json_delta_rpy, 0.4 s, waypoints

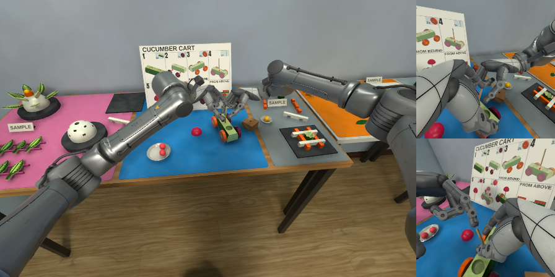R 737 -140 98, -36 63 -69, 87 50 0, 12, tips 15 30 134, 17 70 135, 7 47 81, -11 44 71. L 688 -119 151, -19 -69 -70, -96 26 0, 50, tips 11 -5 134, 14 -96 135, 7 -47 81, -10 -43 71. Base. Camera 139 -9 556, 71 -6 -71, -9 -100 0

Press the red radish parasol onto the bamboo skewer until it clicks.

{"right": {"position": {"x": -0.3, "y": 0.0, "z": 0.3}, "thumb": {"thumb_x": -0.5, "thumb_y": 0.2, "thumb_z": 0.0}, "index": {"index_x": -0.1, "index_y": 0.0, "index_z": 0.7}, "middle": {"middle_x": 0.0, "middle_y": 0.0, "middle_z": 0.1}, "ring": {"ring_x": 0.0, "ring_y": 0.0, "ring_z": 0.1}}, "left": {"position": {"x": -0.9, "y": -0.5, "z": 11.8}, "rotation": {"roll": 0.1, "pitch": 0.2, "yaw": 0.0}, "grip": 0.50, "thumb": {"thumb_x": -0.2, "thumb_y": 0.4, "thumb_z": 0.8}, "index": {"index_x": 2.5, "index_y": -2.1, "index_z": 0.5}, "middle": {"middle_x": 0.0, "middle_y": 0.0, "middle_z": 0.1}, "ring": {"ring_x": 0.1, "ring_y": 0.0, "ring_z": -0.5}}, "base": {"forward": 0.0, "left": -0.1, "turn_left": 0.0}}
